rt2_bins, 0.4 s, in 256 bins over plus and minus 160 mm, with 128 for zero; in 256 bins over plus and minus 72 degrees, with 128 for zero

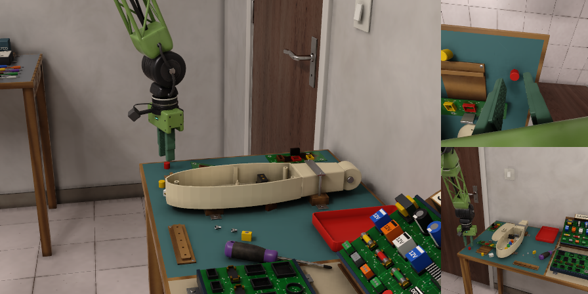R 722 193 828, 0 0 -100, -35 94 0, 29. Base. Camera 583 -1248 1414, 18 92 -36, 98 -19 0

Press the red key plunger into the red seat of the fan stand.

0 128 129 127 128 128 128 183 128 128 128
